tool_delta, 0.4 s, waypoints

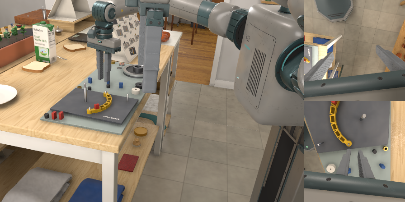R -160 473 1115, 0 100 0, -86 0 51, 22. L 5 212 545, 0 100 0, 9 0 -100, 128. Base. Camera 565, 3 45 89, 100 -7 0

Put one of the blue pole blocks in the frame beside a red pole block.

R397559515500499469500 L500500500 B500500500
